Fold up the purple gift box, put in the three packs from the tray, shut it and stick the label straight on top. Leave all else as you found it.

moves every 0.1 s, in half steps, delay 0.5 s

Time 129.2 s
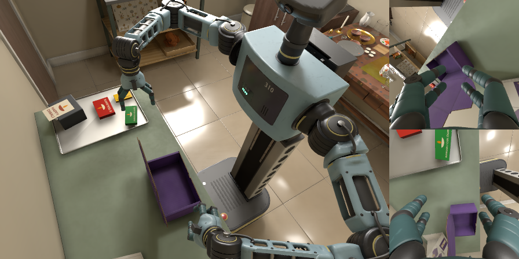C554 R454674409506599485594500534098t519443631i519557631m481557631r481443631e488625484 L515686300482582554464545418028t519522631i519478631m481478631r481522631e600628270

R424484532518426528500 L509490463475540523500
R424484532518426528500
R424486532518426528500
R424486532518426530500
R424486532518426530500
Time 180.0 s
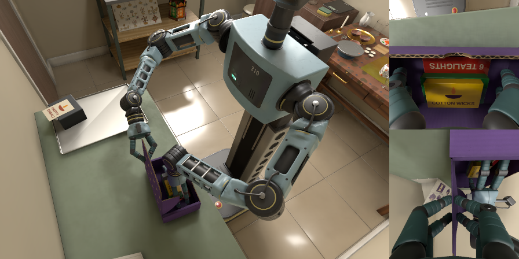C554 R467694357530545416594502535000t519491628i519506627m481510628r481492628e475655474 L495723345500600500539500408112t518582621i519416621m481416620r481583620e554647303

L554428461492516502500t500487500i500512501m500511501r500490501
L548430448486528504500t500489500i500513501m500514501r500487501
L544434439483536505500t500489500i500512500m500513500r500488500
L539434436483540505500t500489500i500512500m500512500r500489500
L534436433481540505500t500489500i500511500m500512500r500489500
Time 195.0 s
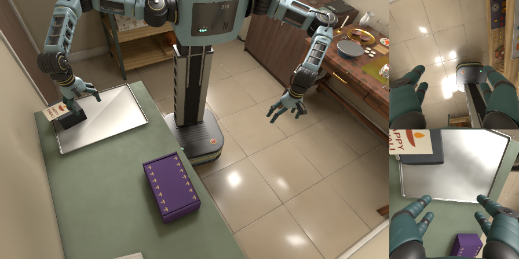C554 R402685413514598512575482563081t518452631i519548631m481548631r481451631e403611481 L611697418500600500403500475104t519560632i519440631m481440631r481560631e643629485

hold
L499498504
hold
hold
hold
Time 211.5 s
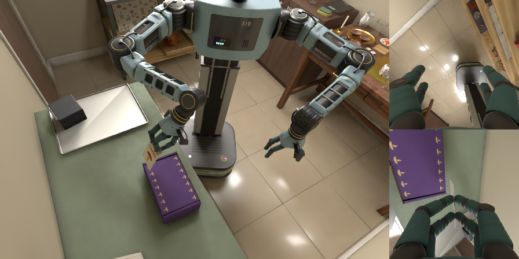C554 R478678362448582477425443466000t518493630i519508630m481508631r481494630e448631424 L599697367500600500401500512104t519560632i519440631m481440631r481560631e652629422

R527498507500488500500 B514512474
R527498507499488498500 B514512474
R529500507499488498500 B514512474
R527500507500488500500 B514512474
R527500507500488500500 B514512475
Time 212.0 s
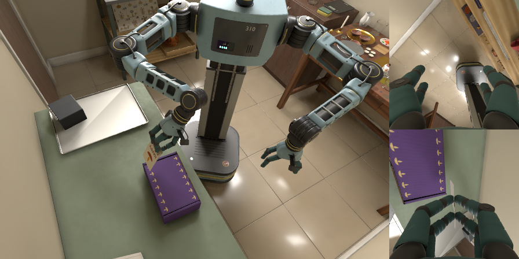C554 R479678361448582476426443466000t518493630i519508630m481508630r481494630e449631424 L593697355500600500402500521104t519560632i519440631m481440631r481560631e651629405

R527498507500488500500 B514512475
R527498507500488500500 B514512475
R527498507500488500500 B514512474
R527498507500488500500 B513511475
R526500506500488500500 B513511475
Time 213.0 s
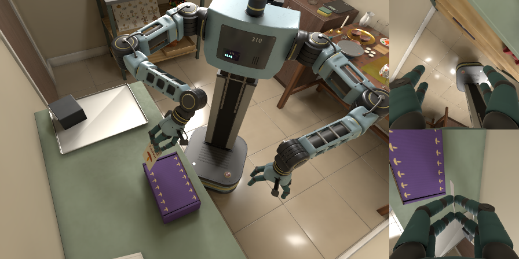C554 R478678361448582477425443466000t518493630i519508630m481508630r481494630e451631426 L577698334500600500408500539104t519560632i519440631m481440631r481560631e644629372

R525500508499488498500 B513511477
R524500506500490500500 B512510477
R524500506500490500500 B512510478
R523498508500490500500 B512510479
R524498506500490500500 B511510479
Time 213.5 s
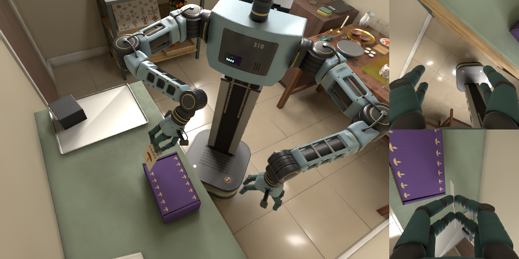C554 R478678361448582477426443466000t518493630i519508630m481508630r481494630e451631426 L569698325500600500411500546104t519560632i519440631m481440631r481560631e638629356

R524500506500490500500 B511510479
R522500507500490500500 B511510480
R520500507499490498500 B510509481
R520498505499490498500 B510509482
R519498508500492500500 B510508482
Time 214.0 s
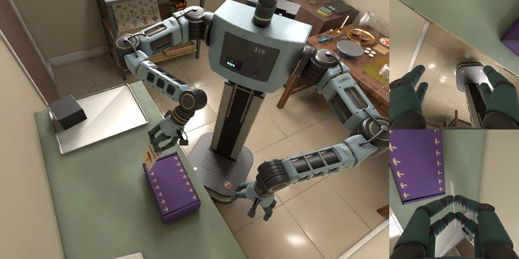C554 R478678361448582476426443466000t518493630i519508630m481508630r481494630e452631427 L560697317500600500416500554104t519560632i519440631m481440631r481560631e632629343

R518498506500492500500 B510508482
R518500504500492500500 B509508483
R518500506500492500500 B508508484
R518498506500492500500 B508507485
R518498506500494500500 B508507486
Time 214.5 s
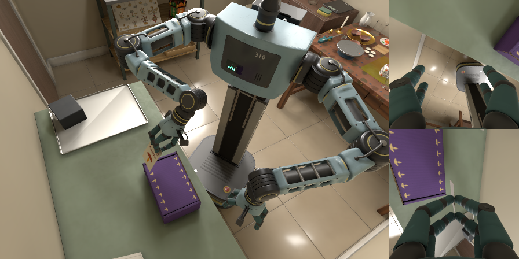C554 R479678361448582476425443465000t518493630i519508630m481508630r481494630e452631427 L552697311500600500420500559104t519560632i519440631m481440631r481560631e625629331

R516500504500494500500 B508507486
R514500505500494500500 B507506487
R514500505500494500500 B506505488
R514498505500494500500 B506505489
R512498505500494500500 B506505489
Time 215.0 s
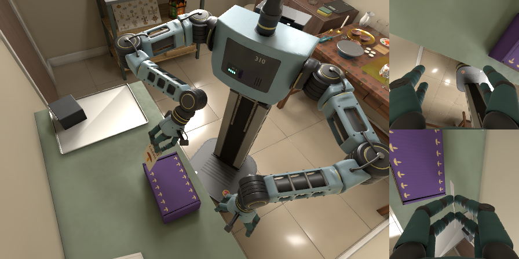C554 R478678361448582476426443465000t518493630i519508630m481508630r481494630e453631428 L545697306500600500423500564104t519560632i519440631m481440631r481560631e619629322

R512498505 B505505490
R509500504500496500500 B505504491
R509500504500496500500 B504504492
R509500504 B504503493
R507500504500496500500 B503503494
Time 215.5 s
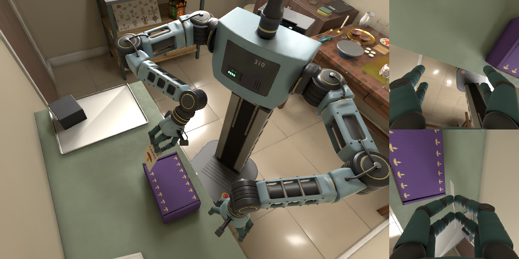C554 R478678361448582476426443465000t518493630i519508630m481508630r481494630e453631428 L540697303500600500426500567104t519560632i519440631m481440631r481560631e614629315

R507498504 B503503495
B502503495
R505498503500498500500 B502502496
hold
B501500499
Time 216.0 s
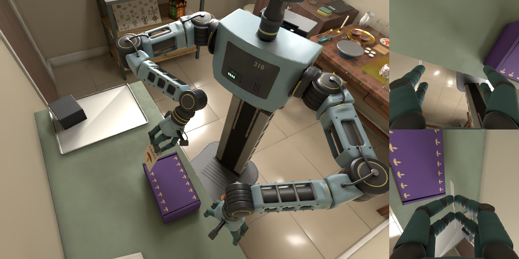C554 R478678361448582476426443465000t518493630i519508630m481508630r481494630e453631428 L535698301500600500428500569104t519560632i519440631m481440631r481560631e610629311

R501500504
hold
hold
hold
R515504478e511486472
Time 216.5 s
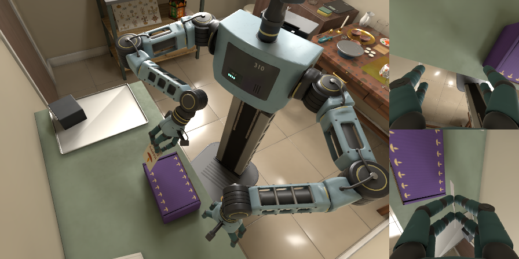C554 R479678360448582476426443465000t518493630i519508630m481508630r481494630e453631428 L534697300500600500429500571104t519560632i519440631m481440631r481560631e609629309

R527510454e524482448
R539514434
R541516429
R541520429
R537524437498500499500 L495498505500502500500
R526528458 L466496513500510500500
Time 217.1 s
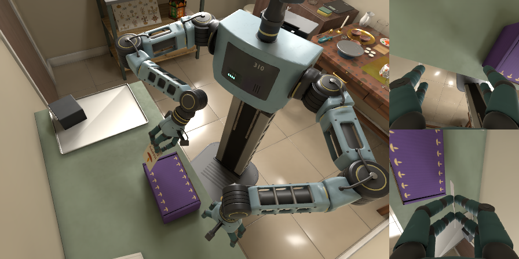C554 R479678360448582476426443465000t518493630i519508630m481508630r481494630e454631427 L533697300500600500429500571104t519560632i519440631m481440631r481560631e609629308

R513530480 L434494524500518500500
R503532497 L409492530500524500500
R501532504498498501500 L399490533500526500500
R513530511495498505500 L399490533498528501500
R529528515493500512500e516506483 L401490534499528502500
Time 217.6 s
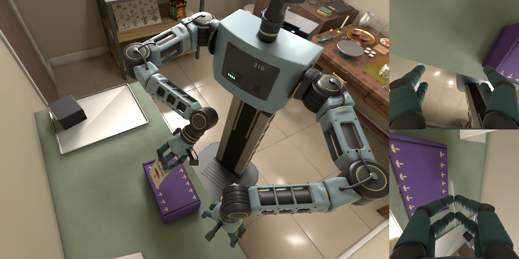C554 R487682345448582477426443465000t518493630i519508630m481508630r481494630e463630412 L533698300500600500429500571104t519560632i519440631m481440631r481560631e608629308

R538530519492500517500e526498473 L405494539499528502500
R540532520491500519500e531488467 L409500547499526502500
R536536519490500517500e533486467 L418508557498520501500
R532540519492500517500e536486466 L425516569498514501500
R527542516493500514500e539492467 L438524578
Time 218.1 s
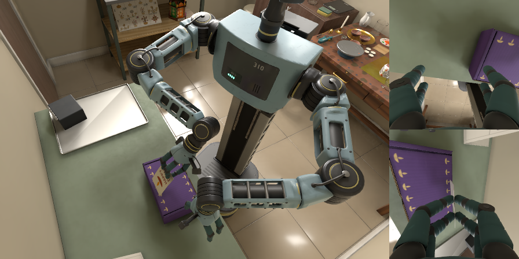C554 R489689342447582476426442466000t518493630i519508630m481508630r481494630e465633410 L516696305501600501442500581104t519560632i519440631m481440631r481560631e591630310

R522544513495500512500e535506474 L447532582
R517548510e528518482 L462550574501500502500
R512546507e518524491 L473562561
R508532506 L485558539
R503516503 L492542519
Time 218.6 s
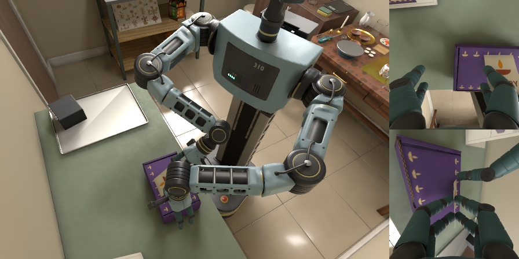C554 R496697346437572471434431470000t518493630i519508630m481508630r481494630e472632403 L497697316501600500457500590104t519560632i519440631m481440631r481560631e572631317

L500528506
R502500501 L501520502
L503514503
hold
R505494503i500499500m500499500r500501500
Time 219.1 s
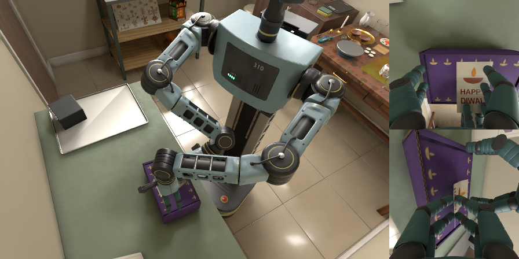C554 R500706347433568469438427471000t518493630i519508630m481508630r481494630e478635399 L488706329501600500458500591104t519560632i519440631m481440631r481560631e563637324

R507492502t500499500i500501500m500501500r500499500 Lt500499499
Rt500497500i500503500m500504500r500497500
R505494503501500498500t500495500i500506500m500506500r500495500 Li500501501
R507494504505500488500t500493500i500506500m500506500r500492499 L502510501
R512496505510500477500t500493500i500505501r500493499 Li500502501
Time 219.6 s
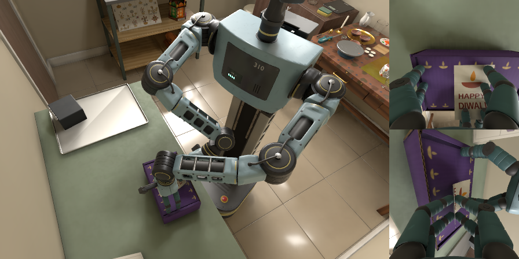C554 R500707347434568469438427471000t518493630i519508630m481508630r481494630e478635399 L488711331499600501458499591105t518561631i519439631m481440631r481561631e562638325

R516496506514500467500t500494500i500504501m500503501r500494499 Lt500500501
R519498508516500465500r500496499 Lr500497501
R521498509515500469500 Li500503501m500501500
R521500511514500474500t500501500i500496499m500496499r500503499 Lr500497501
R521500511512500476500t500503499i500494498m500495498r500506499 Lt501498501
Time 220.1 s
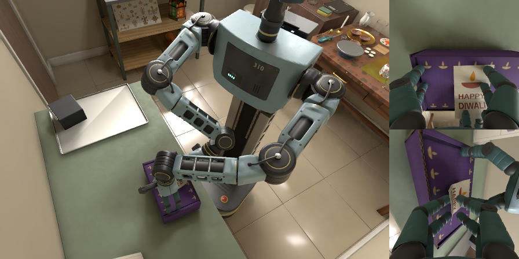C554 R500707348434569470438427471007t518488631i519511630m481512630r481488631e477635399 L488711331500600501458499591105t518560630i519439631m481439631r481561631e562638325

R519500509511500479500 Li500503501
R521500509508500481500i500497499
R519502509508500483500t500499501i500505501m500504501r500498501
R520502511506500484500r500497502 Lt501497501i500504502m500501501
R519502509507500486500
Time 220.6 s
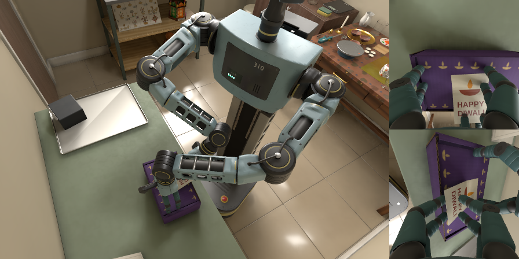C554 R505707350452585478423448464017t518482631i519515631m481515631r481482630e472634403 L488711331499600500458500591106t518561631i519439631m481439631r481560631e562638325

R514500507
R507500504503500495500 Lt500497501i500504501m500502500
Li500505501
Lt500496501
hold
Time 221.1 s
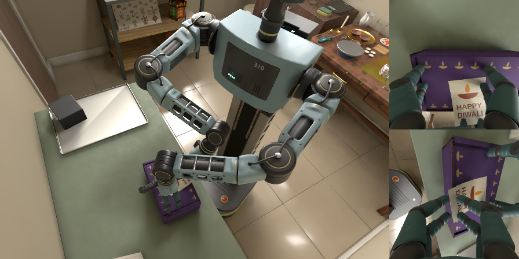C554 R509707352465592484416462461014t518484631i519514630m481514630r481485630e470635405 L488711331499600500458500591106t519561631i519439631m481439631r481560631e562638325

Li500505501r500499500
hold
R498502501
R496502501 Lm500501501
R496502501 Lt500495501
hold
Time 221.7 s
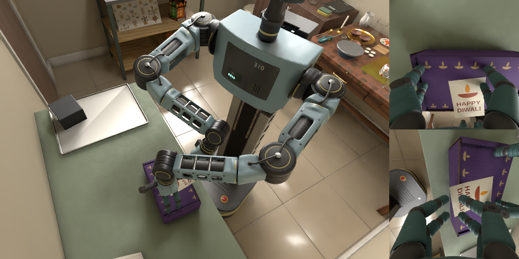C554 R511707353469594486415466461016t518483631i519516631m481516631r481483631e470636406 L488711331499600500458500591106t519561631i519439631m481440631r481560631e562638325

hold
L505484497t500500502i500501502m500497501r500504501
L508464490498500501500t500502501i500499502m500495500r500507500
L517460469t500504501i500498502m500494500r500507500
R502498501499498502500t500498500i500503500m500503500r500498499 L525468452t500504500i500496500m500497500r500503500
R503500505496492507500 L534484439501500502500t500503499i500496499m500499500
R502502506493484514500r500498500 L535494435r500499500
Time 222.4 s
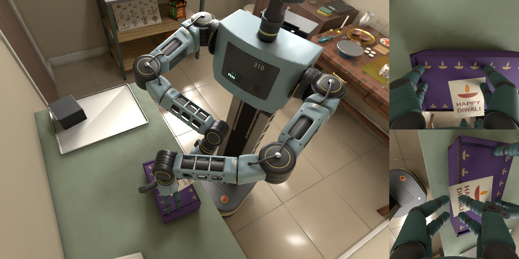C554 R511708353469594486415466461016t518483631i519516631m481516631r481483631e469636406 L488711331499600500458500591105t519561631i519439631m481439631r481560631e562638325

R500506506490480517500 L536498431499500502500i500498499
R500506506489480521500 L532502434
R502514508486486524500 L530514442
R504520507483492529500 L525526454499502502500
R505526505481498530500 L516534473
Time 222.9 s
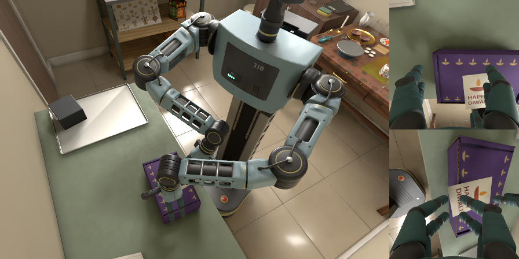C554 R510708353468593484416464459020t518482631i519518631m481518631r481482631e470636406 L492705322498600500458500591112t519565632i519436632m481434632r481567631e567635321

R502524501482500525500 L507532488
R502516501488500518500 L502520499
R501508502 L501508502
hold
hold
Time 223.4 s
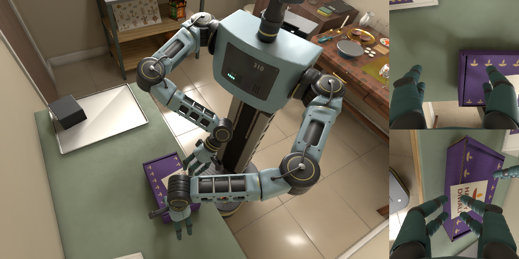C554 R510710353454584471429445455021t518482631i519519631m481519631r481481631e472635403 L498708309497600499459500591112t519566631i519434631m481434632r481566631e574636317

hold
hold
R493500498
R486500493
R481500491
R481496491
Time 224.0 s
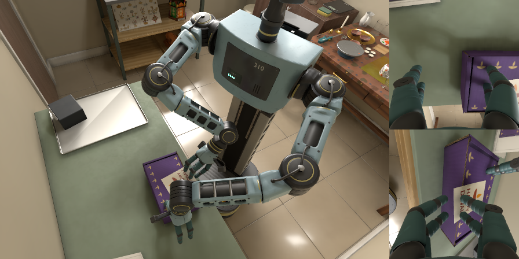C554 R510713353446577465436436459021t518482631i519519631m481519631r481481631e477638400 L498711308496600499459499591112t519566631i519434631m481434632r481566631e574637317

R488488495
R493480498t500503500i500497500m500497500r500503500 L501502504
R498474501t500502500i500498500r500504499
R498470499t500504500i500497500m500496500r500505500
R496472499t500503500i500496500m500496500r500501500 Lt500500501
R494476500i500497499m500497499r500503499
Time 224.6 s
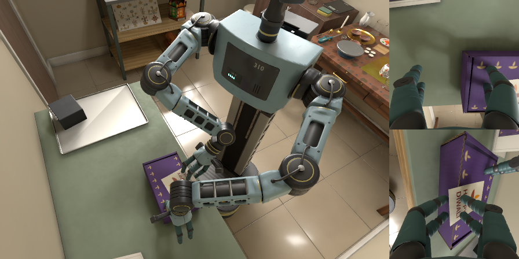C554 R508713352446577466436436458021t518482631i519519631m481519631r481481631e476637400 L498711308496600499459499591112t519566631i519434631m481434632r481566631e574638317

R496484499t500502499i500497499m500497499r500503499
Rt500503500i500497500m500497500r500504500 Lr500499500
R501496502i500498501
Ri500498501 Lt500499500
Rt500504501i500497501m500497501r500504501
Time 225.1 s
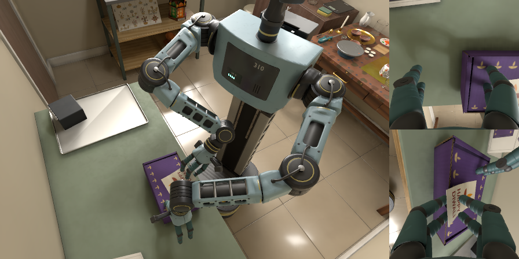C554 R507708351446577466435436458014t518485631i519516631m481515631r481485631e475634401 L498711308496600499459499591112t519566631i519434631m481434632r481566631e574638317

Rt500504500i500496500m500496500r500504500
R501500502t500505500i500495500m500496500r500505500 Lt500499500r500499501
Rt500505500i500495500m500495500r500505500
Ri500495500
Rt500502498i500497498m500497498r500503498 Lt500499500r500498501
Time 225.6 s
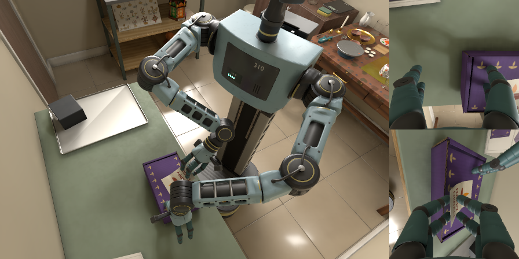C554 R506706351446577466435436458007t518489631i519512631m481511631r481489631e474632401 L498711308496600499459499591112t519566632i519434631m481434632r481566631e574638317

R498490501m500497498
R493472498e489490507
R485456491t500502499i500498499m500498499e479482514
R479448489499500498500e475476517
R476446486501500498500e475470517 Lt500499500
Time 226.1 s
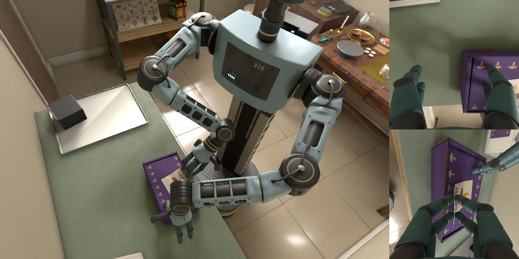C554 R506706351446577466436436459000t518494632i519508632m481508632r481493632e474632401 L498711308496600499459499591112t519566631i519434631m481434632r481566631e574638317

R473448484501500496500e477466516 L501502502498498499500
R468450481501502498500e481472515
R463456479501504498500e481472515 Lr500496502
R460458480501508498500e483476515 Lt500499501
R460460482503512495500e483482515 L501502502r500496501
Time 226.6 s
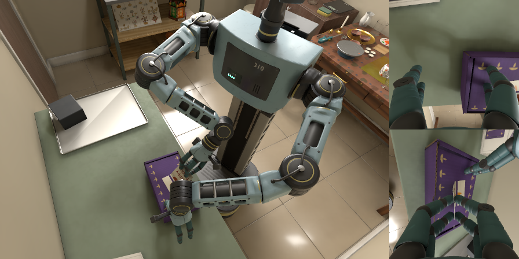C554 R504701349446577466435436458000t518493631i519508631m481507631r481493631e472630403 L498711308496600500459499591112t518566631i519434631m481434632r481567631e574637317

R459460484503516495500e487482514 Lr500495501
R455462487504518493500e487488514 Lt500498501
R463470491502516493500e490488511
hold
R492492500
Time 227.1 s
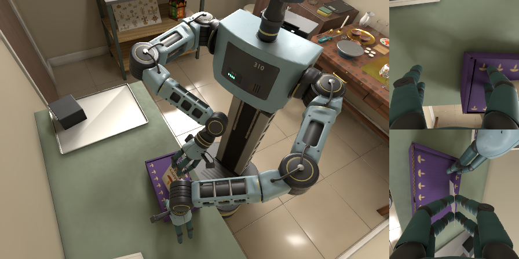C554 R497690345447579468433438459000t518493631i519508631m481507631r481493631e467624406 L498711308496600500459499591112t518566630i519434631m481434632r481567631e574638317

hold
Lr500496502
hold
R501506502500504500500
R503516505502508499500m500497499
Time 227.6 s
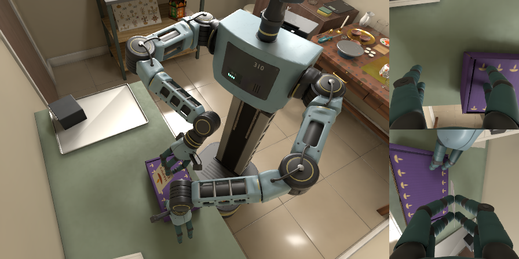C554 R488683342448582475426443466000t518493631i519508631m481507631r481493631e465621409 L498711308496600500459499591112t518566631i519434631m481434632r481566631e574638317

R504528507502508501500
R504534507501506502500
R508538508499502504500
R521536511496500507500
R531534515493500512500
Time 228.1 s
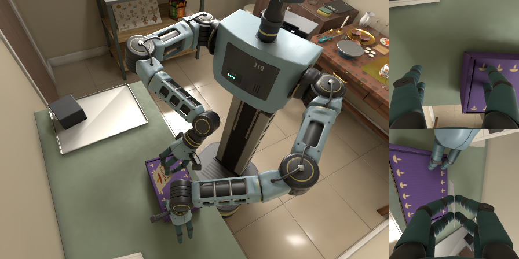C554 R488683342448582476425443466000t518493631i519508631m481507631r481493631e465621409 L498711308496600500459499591112t518566631i519434631m481434632r481566631e574638317

R535534516492500517500 Lt501499501
R535536516492500519500 L501490502t501499500
R533540514492500519500 L501470502500502500500
R530542513492500517500 L497456511r500497501
R526544514493500514500 L493456529502502501500t500501500r500501500
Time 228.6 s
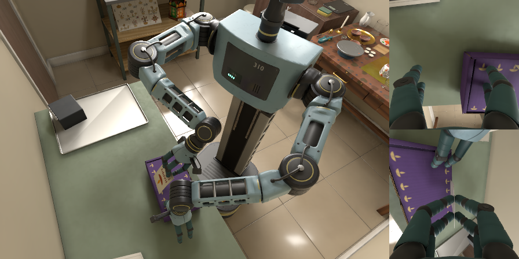C554 R490690344445581478425441469000t518493631i519508631m481507631r481493631e467624407 L498711308496600500459499591112t518566631i519434631m481434632r481566631e574638317

R522544513496500509500 L487470547502502501500r500503499
R515546511 L482488558504502501500
R508540506 L477500562504504501500
L475506562504502501500
L478514557505502503500
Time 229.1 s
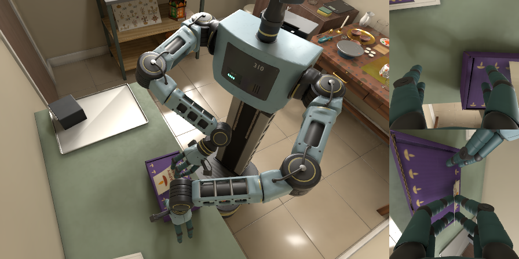C554 R496698346436573474433431472000t518493631i519508631m481507631r481493631e474629401 L498709308496600500459499591112t519565631i519434631m481434632r481563632e575636316

Rr500502499 L482528550505502503500
L489536536
L493534522502502501500
L499530511
R501500502t500501500 L501528504
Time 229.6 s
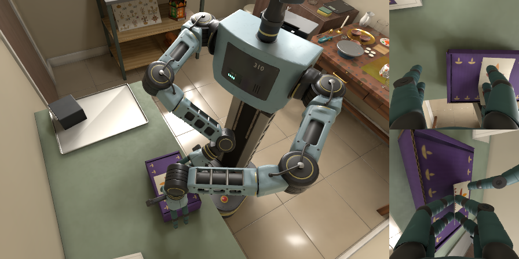C554 R500707348432568473437427474000t518493631i519508631m481507631r481493631e479635398 L494705319495600503461496592112t519566631i519434631m481434631r481565632e572635318

L501522502
Rr500503499 Lt499500500
Rm500498499 L501514504
Lr500498501
Lt499498500r500497501
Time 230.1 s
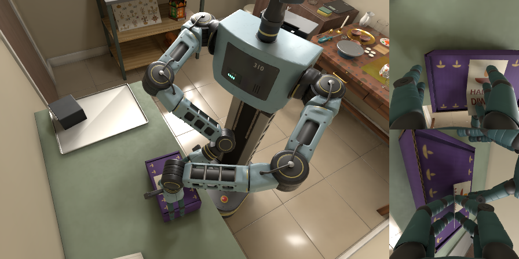C554 R500707348433569473437427474000t518493631i519508631m481507631r481493631e479635398 L491711326494600505462493592112t519566631i519434631m481434631r481566631e569639320

hold
hold
Lt500498501i500502501m500502501r500496502
Lt500495502i500507502m500507502r500491503
Lr500492503
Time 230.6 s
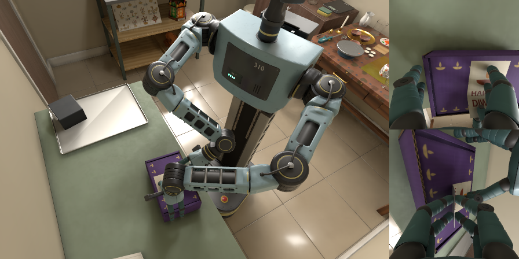C554 R500708348432568473437427474000t518493631i519508631m481507631r481492631e479635398 L491713326493599508463490592112t519567631i519434631m481434631r481568630e570640320

Lt500497502i500503501m500504501r500494503
Li500502500m500502500r500496502
R499496502i500499500m500499500r500502500 Lt500498501i500500499m500500499
R496492499t501500500i500501500m500501500r500499500 Lt500498500m500499499r500497501
R494492500502500493500t500498500i500502500m500502500r500498500 Li500499499
R496498501508500481500t500495500i500504500m500504500r500495500 Lt500499500r500497501
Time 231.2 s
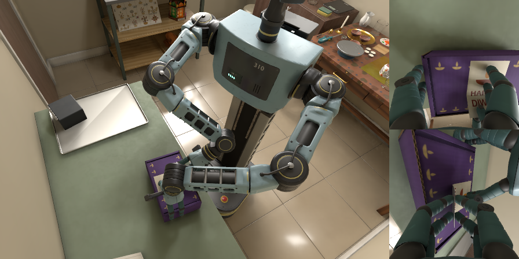C554 R500708348432568473437427474000t518493631i519508631m481507631r481492631e479635398 L491713326493599508463490592112t519566631i519438632m481437633r481566630e570640320

R501504502512500468500t500492499i500506500m500507500r500493499 Li500497500m500497500r500498501
R501506504517500462500t500492499r500493499
R501506502516500459500i500504500r500494499
R501504502516500459500 Li500499500
R505502503515500461500m500501500
